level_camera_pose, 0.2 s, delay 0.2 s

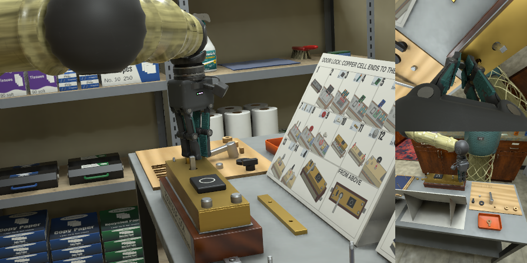R -27 279 1129, 0 100 0, -77 0 -64, 14. Camera 381, -2 21 98, 100 8 0
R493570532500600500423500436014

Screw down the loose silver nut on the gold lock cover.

R493569532500600500408500461000
